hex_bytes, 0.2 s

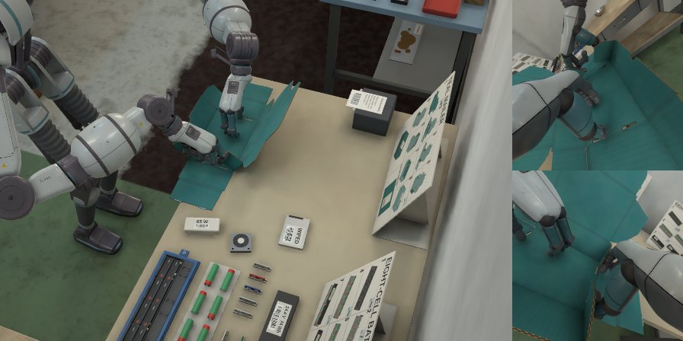R -198 1504 1207, 4 100 6, 93 -2 -38, 29, tips 24 24 133, 24 92 135, 9 55 93. L -110 1508 1359, 11 99 -4, 29 1 96, 56, tips 21 -20 153, 30 -96 154, 6 -97 155. Base. Camera 2352, -2 79 61, 100 3 0

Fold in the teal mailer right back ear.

97D86E825806758806C16800800800800800800800800800800800800800800800844800800800800800800800800800800800800
